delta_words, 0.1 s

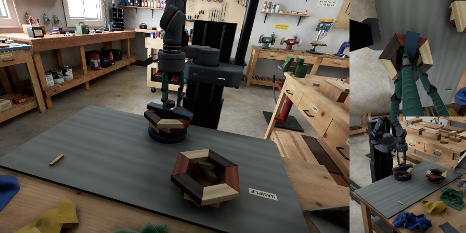R 3 303 687, 3 100 0, 44 -2 -90, 55. Base. Camera 459, 4 47 88, 100 -8 0

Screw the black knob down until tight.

R up 1 tipnear 1 ccw 13 tipleft 1
